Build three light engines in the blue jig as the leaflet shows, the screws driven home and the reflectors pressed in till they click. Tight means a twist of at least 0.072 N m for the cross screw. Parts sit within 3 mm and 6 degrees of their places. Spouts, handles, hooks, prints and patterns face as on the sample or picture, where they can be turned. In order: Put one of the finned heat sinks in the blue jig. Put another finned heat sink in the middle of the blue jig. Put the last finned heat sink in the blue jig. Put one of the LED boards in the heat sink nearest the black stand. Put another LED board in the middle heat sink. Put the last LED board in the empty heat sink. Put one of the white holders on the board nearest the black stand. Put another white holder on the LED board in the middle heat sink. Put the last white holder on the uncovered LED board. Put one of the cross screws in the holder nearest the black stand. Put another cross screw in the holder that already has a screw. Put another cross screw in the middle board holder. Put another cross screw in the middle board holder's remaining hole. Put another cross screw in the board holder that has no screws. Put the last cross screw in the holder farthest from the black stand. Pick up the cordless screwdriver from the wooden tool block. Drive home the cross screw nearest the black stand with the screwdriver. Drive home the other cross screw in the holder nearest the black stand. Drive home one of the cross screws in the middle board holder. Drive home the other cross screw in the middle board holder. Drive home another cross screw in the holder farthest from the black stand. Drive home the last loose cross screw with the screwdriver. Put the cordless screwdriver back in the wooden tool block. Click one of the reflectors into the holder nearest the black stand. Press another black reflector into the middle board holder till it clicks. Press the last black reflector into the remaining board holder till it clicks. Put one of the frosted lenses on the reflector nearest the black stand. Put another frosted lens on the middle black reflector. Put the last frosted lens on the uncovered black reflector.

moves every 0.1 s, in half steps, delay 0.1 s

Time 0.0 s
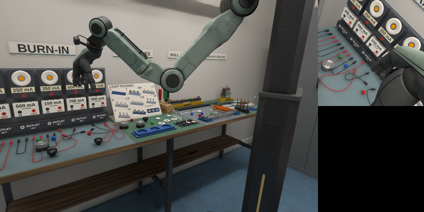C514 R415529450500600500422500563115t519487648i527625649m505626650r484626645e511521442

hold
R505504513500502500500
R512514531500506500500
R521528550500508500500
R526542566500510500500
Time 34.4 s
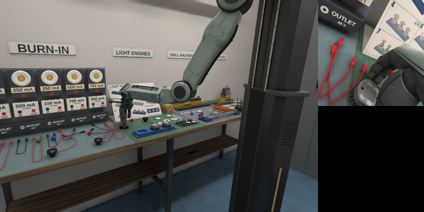C514 R442601528500600500477500597068t519512649i531599650m509599650r487549579e528536457

Rt500507500i500495500m500494500
Rt500510500i500492500m500491500
Rt500511500i500490500m500490499
Rt500510500i500490500
Rt500498500i500495500m500498500
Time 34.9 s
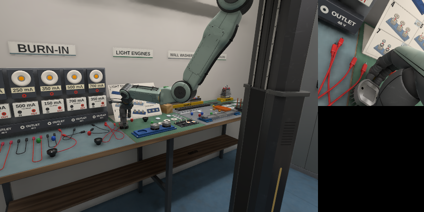C514 R443601528500600500477500597049t519522649i531591650m509590650r487549579e528536457

Rt501502499i500498499m499498499
Rt501510498i499496499m499495499r500500498
Rt502519497i499493499m500492498r500500496
Rt501519497i499492499m500492498
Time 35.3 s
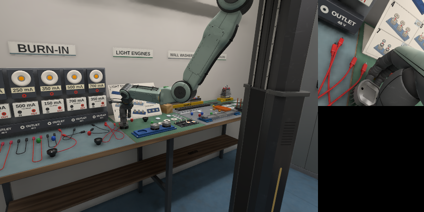C514 R443601528500600500477500597047t519523648i531588650m508588650r487549579e528536457

Rt501519496i499490498m500490497r500500497
Rr500500497
Rr500500497
Rr500501497
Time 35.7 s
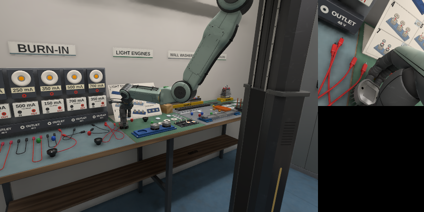C514 R443601528500600500477500597045t519524648i531588650m508588650r487549574e528536457

Rr500501497
R500496500
R502482498500498500500r500501497
R506464496500496500500
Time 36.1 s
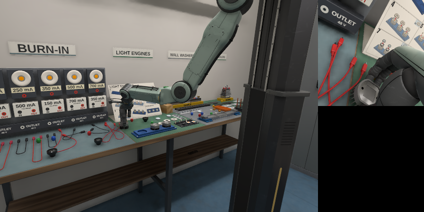C514 R443601528500600500477500597045t519524648i531588650m508588649r487550570e528536457

R519444486500490500500
R534434475500486500500r499501499
R555442461500482500500
R570458450500480500500
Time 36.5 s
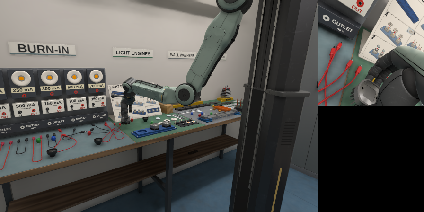C514 R447590525500600500470500596045t519524648i531588650m508588649r486551568e534539454

R580482441498480498500
R581504439498480498500
R576524444500480500500
R568536450500480500500
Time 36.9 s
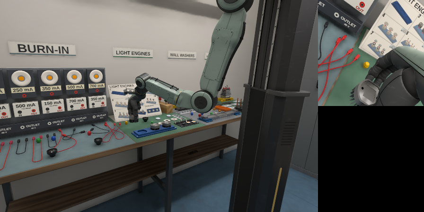C514 R463586514500600500456500590045t519524648i531588650m508588649r486551568e552545444

R551536464498486498500
R532530475498490498500
R513518489
R504506498
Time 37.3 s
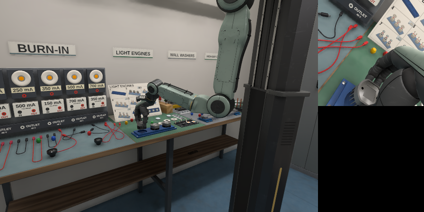C514 R474593505500600500446500584045t519524648i531588650m508588649r486551568e566546435

R500500500
hold
R500500500
R500508498500498502500
R500516496
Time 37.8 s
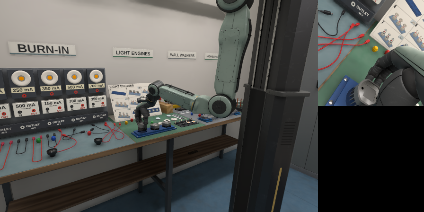C514 R475594505500600500446500584045t519524648i531588650m508588649r486551568e567546435

R500518496
R500514498
R500512498
R502514498t500514498i500493499m500492499
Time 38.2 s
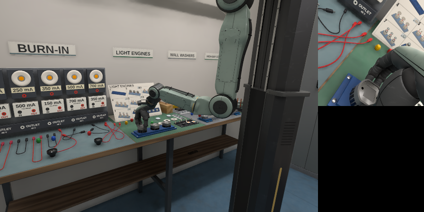C514 R475598504499600500445500583045t519524648i531588650m508588649r486551568e567546434

Rt500505500i500497500m500497500
R500502500t500499500i500501500m500500499
Rm500501500
Ri500501500m500501500
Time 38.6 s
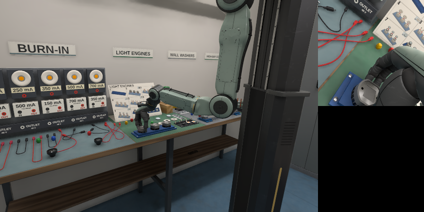C514 R475599504499600500445500584048t519522649i531589650m509589650r486551568e568546434

Rt500499500i500501500m500501500
Rt500497500i500503500m500503500
Rt500494500i500506500m500506500r500499503
Rr501498507
Rt500498500r501497508
Rr500499507
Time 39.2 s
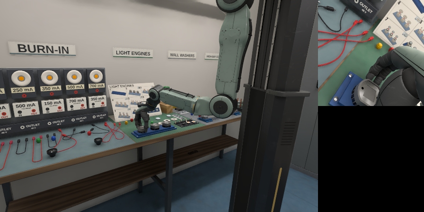C514 R475599504499600500445500583059t519517649i531595650m509595650r486550571e568546434

Rr500500505
Rr500500503
hold
hold
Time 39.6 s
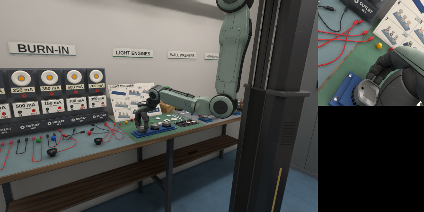C514 R475599504499600500445500583060t519517648i531596650m509596650r487549579e568546434

R500484500
R500468500
R500456500
R500454500
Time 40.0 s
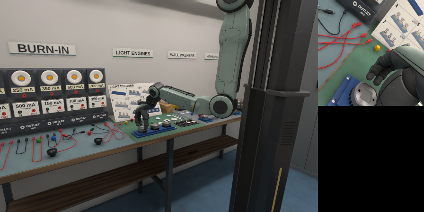C514 R475595504499600500445500583060t519517649i531596650m509596650r487548579e568546434

R500458500
R500468500
R500482500
hold
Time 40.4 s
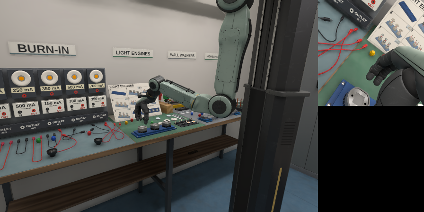C514 R475587504499600500445500583060t519517648i531596650m509596650r487548579e567546435

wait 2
Rt500499500i499502500m499499500
Rt500493501i497509501m499487494
Rt500482501i494519501m498469477
Rt501476500i493523499m499462456
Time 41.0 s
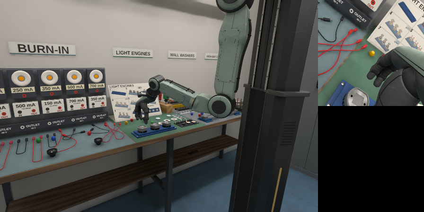C514 R475586504499600500445500583063t519512649i529603651m508586645r487548579e566546435

Rt501479498i493518497m501474453
Ri495509498m501490468
Rm501499487
Rm500500495
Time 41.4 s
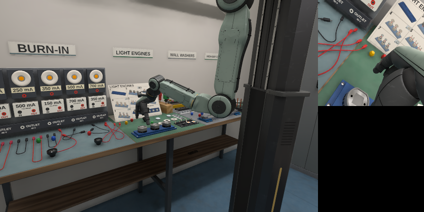C514 R475586504499600500445500583082t520488648i520625649m508553593r487548579e566546435

hold
R510496505500498500500t500503501i499497501
R528488518t500506501i499494501
R551484532500498500500t500509501i500491501
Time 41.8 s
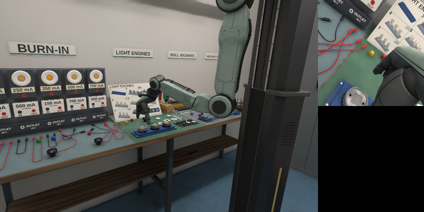C514 R477586505499600500444500583079t520489648i520621650m508553590r487548579e567546435

R572486542t500510500i500491500
R582490550500496500500t500510500
R584494551502496500500t500510500
R587500553502498500500t500510500i500497499
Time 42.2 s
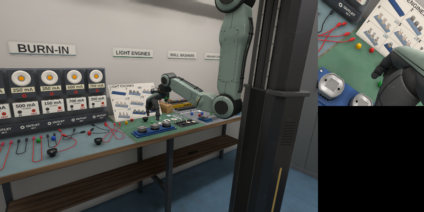C514 R492583515499600500442500582059t520502649i519609651m508553590r487548579e570546432

R587502553502498500500t500509496i500493500
R585504553502496500500t500510489i500491495
R587506553t501510484i500490489
R587508553502498498500i501491485
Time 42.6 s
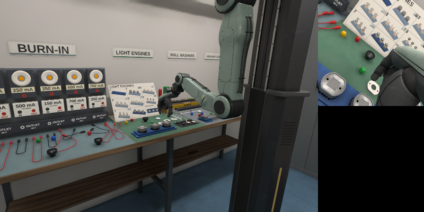C514 R511584526498600500440498580040t520517641i520599647m508553590r487548579e571546429

R584512551502496498500t501506491i502492486
R584514551t501507495i502492491
R584516551502498498500t501509497i502491496
R585520553502496500500t500509499i501490499
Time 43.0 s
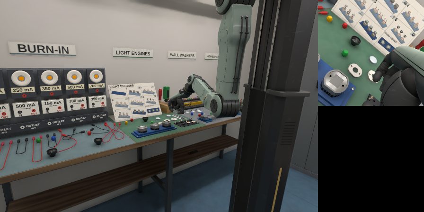C514 R530586538498600501438498579025t522526629i522587631m508553590r487548579e568546432

R584524551t500506500i500495500
R582528552502498498500t500501500i500495500
R580532550502496498500i500497500
R576538546t500501500
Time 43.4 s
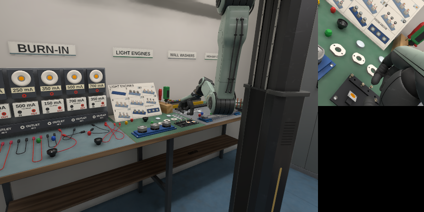C514 R549592549497600502436497577014t522532629i523579630m508553590r487548579e568546441

R572546542500498498500t500503500
R559546535502498498500t500501499i500498499m500500499
R540538527502498500500t501504498i501494498m500500497r500500498
R521524514t500502500i500499500m501500500r500500501
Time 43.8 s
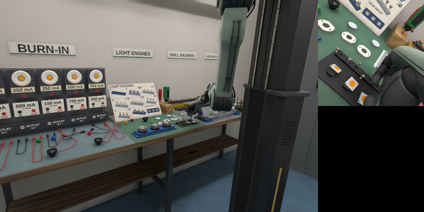C514 R563602558497600502434496575012t522534628i523577630m508553589r487548579e571545452

R508510503t500503500i500498500m501500500r500501500
Rt500500501i500503501m500500502r500500501
Ri500502501
hold
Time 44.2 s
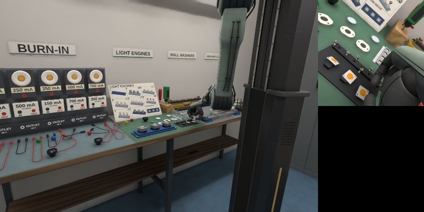C514 R565604559497600502434496575009t522537629i524576630m508552589r487549579e572544454

R500498500500508500500
R500496500500524500500
R498494498500534500500
R498494496500536500500
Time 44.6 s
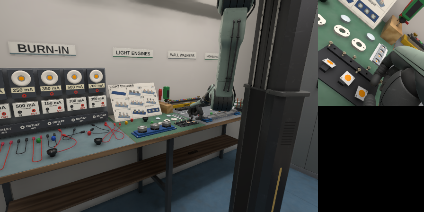C514 R565603559497600502443496582010t522536629i524577631m508552590r487549579e572545452

R500492498502538498500
R500494498502538498500
R500494498500536500500
R500496496500536500500
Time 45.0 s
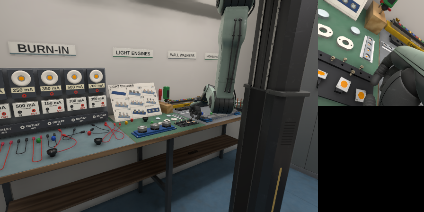C514 R565602559499600503469497595010t522536629i524577631m508552590r487549579e569546445

R500496496500538500500
R498496494502538500500
R500496494502536500500
R500500494500536500500
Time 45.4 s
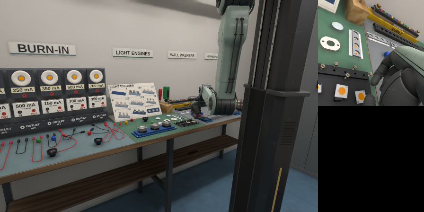C514 R565601558500600504497496600010t522536629i524577631m508552590r487549579e568546440

R500500496500538500500
R500502494500538500500
R500504494500536500500
R500504496500536500500
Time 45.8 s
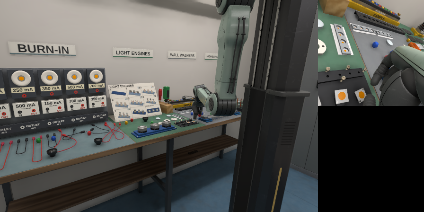C514 R565601557500600504525496597010t522536629i524577631m508552590r487549579e568546438

R500504496498538498500
R500504496498538500500
R498504498500536500500
R500506498500536500500
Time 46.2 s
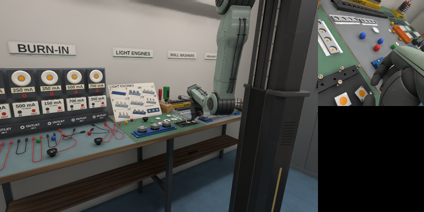C514 R565602556501600503551496586010t522536629i524577631m508552590r487549579e567546440

R500506498500538500500
R500504498500538500500
R500504498498528500500
hold
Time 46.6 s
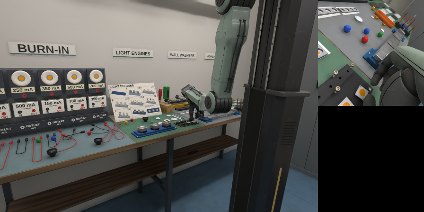C514 R565603555502600503573496568010t522536629i524577631m508552590r487549579e565546445

R500500500500502498500
R500500498
R500500498500500500500
hold
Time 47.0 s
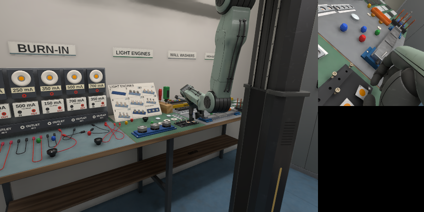C514 R565603555503600503575496566010t522536629i524577631m508552590r487549579e565546447

R496508504
R493520511498500502500
R493524511
R496520506
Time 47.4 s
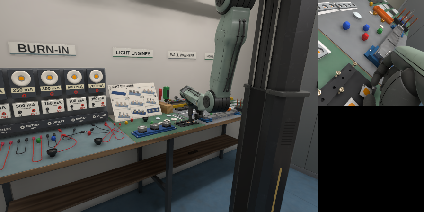C514 R564606556502600502575497566010t522536629i524577631m508552590r487549579e564545448

R498514500
hold
hold
hold
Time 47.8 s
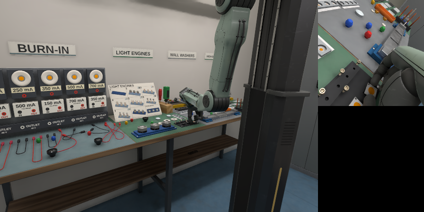C514 R563609557502600502575497566010t522536629i524577631m508552590r487549579e564545449

hold
hold
hold
hold
